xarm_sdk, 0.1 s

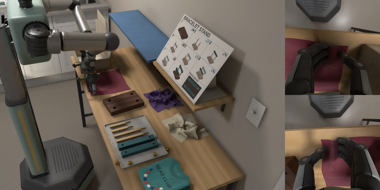R 347 4 18, 1 -1 -100, -2 100 -1, 25, tips 0 -22 145, 23 21 146, 0 20 146, -23 20 147. L 352 188 18, 0 0 -100, 0 100 0, 25, tips 0 22 145, 23 -20 146, 0 -20 146, -23 -21 146. Base. Camera 67 -1433 1113, 32 72 -61, 92 -39 3
right.set_servo_cartesian([346.7, 3.8, 18.3, -179.5, 0.6, -178.6])
right.set_gripper_position(168)
right.move_thumb(0.0, -22.1, 145.0)
right.move_index(23.0, 21.0, 146.0)
right.move_middle(0.0, 20.5, 146.4)
right.move_ring(-23.0, 20.2, 146.6)
left.set_servo_cartesian([351.7, 188.2, 18.1, -179.9, 0.2, 179.7])
left.set_gripper_position(166)
left.move_thumb(0.0, 22.3, 145.1)
left.move_index(23.0, -20.2, 146.3)
left.move_middle(0.0, -20.1, 146.3)
left.move_ring(-23.0, -20.7, 146.4)
base.move(0.0, 0.0, 0.0)

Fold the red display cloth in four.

right.set_servo_cartesian([346.9, 6.4, 16.7, -179.2, 0.7, -178.6])
right.set_gripper_position(107)
right.move_thumb(0.0, -17.1, 145.0)
right.move_index(23.0, 16.9, 146.5)
right.move_middle(0.0, 15.5, 146.4)
right.move_ring(-23.0, 15.2, 146.5)
left.set_servo_cartesian([351.4, 186.5, 16.3, -180.1, 0.2, 179.8])
left.set_gripper_position(112)
left.move_thumb(0.0, 17.3, 145.1)
left.move_index(23.0, -16.3, 146.3)
left.move_middle(0.0, -16.1, 146.3)
left.move_ring(-23.0, -16.3, 146.4)
